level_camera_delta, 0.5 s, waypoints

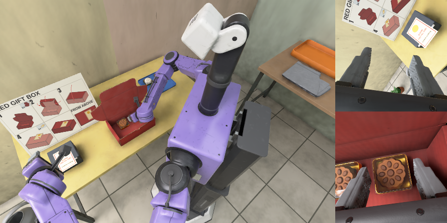R -162 905 639, -38 79 48, 78 0 62, 68. L -386 600 225, -53 62 57, 57 76 -30, 61. Base. Camera 940, 3 80 60, 100 -4 0

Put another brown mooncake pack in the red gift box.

R523311487490481488500 L500500500 B500500500
